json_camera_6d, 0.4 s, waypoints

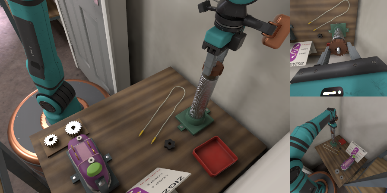R 192 -88 559, -1 65 76, 71 -53 47, 53. Camera 1373, 2 -65 -76
{"arm": {"position": [0.192, -0.088, 0.559], "rotation": [-0.706, -0.542, 0.455, 0.708, -0.528, 0.470], "gripper": 0.053}}

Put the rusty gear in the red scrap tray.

{"arm": {"position": [0.192, -0.100, 0.545], "rotation": [-0.706, -0.543, 0.454, 0.708, -0.527, 0.471], "gripper": 0.043}}
